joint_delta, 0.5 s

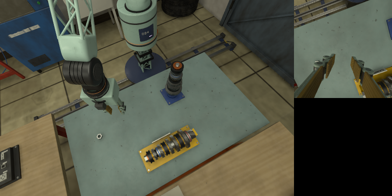R joints 35 42 101 1 38 -7, 678 -443 947, -1 1 -100, 47 88 1, 56. Torso joints 153. Camera 1006 -376 1618, -42 14 -90, 45 89 -7

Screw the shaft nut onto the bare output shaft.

R542559430492500249500
